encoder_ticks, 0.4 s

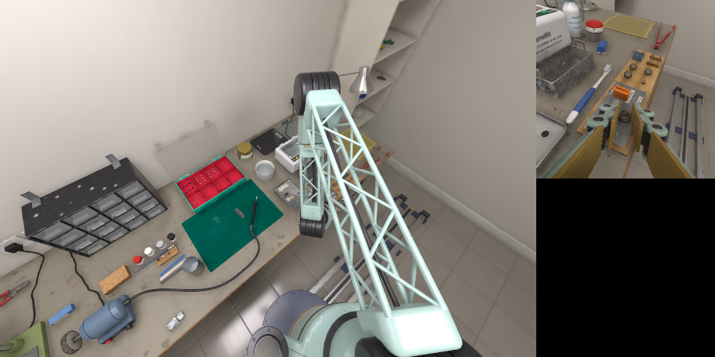R joints -26 83 138 -150 86 25, 628 107 808, 77 -18 -62, -23 -97 0, 21. Torso joints 340. Base. Camera 47 234 1758, 53 19 -83, 34 -94 0
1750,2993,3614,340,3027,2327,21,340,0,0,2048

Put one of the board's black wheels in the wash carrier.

1751,3000,3607,338,3027,2327,10,340,0,0,2048
